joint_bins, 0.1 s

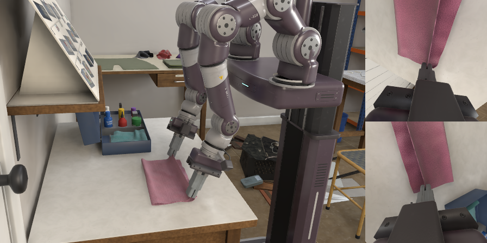R joints -29 49 46 100 0 -44 -61, 368 -18 32, 43 24 -87, 90 -6 42, 2. L joints 10 42 57 98 0 -41 -99, 363 242 29, 41 7 -91, -91 1 -41, 2. Torso joints 799. Base. Camera 612 1099 574, -23 -91 -35, -97 23 3

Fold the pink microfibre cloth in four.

127 129 130 128 128 125 130 0 128 130 130 128 129 124 128 0 128 128 128 128
